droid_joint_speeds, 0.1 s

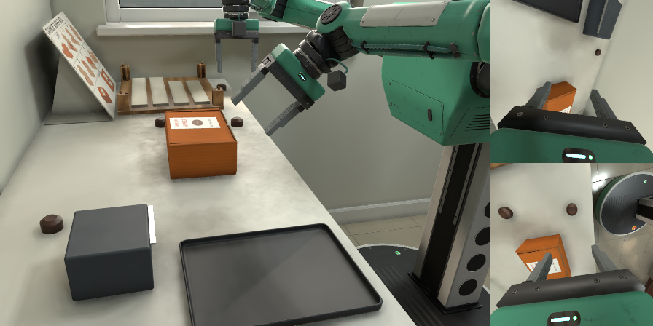R joints 103 47 -85 106 -74 91 -28, 556 -188 179, 2 19 -98, -100 3 -2, 80. L joints 118 49 -109 124 -117 65 -9, 605 179 178, 70 -11 -71, 71 0 70, 80. Torso joints 505. Base. Camera 798 869 421, -22 -87 -43, -97 24 2

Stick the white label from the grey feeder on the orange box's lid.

[0.18, 0.33, -0.07, 0.19, 0.17, 0.04, -0.11, 0.28, 0.02, 0.00, 0.01, -0.02, 0.03, 0.00, -0.02, 0.27, -0.012, 0.000, 0.000, 0.00]
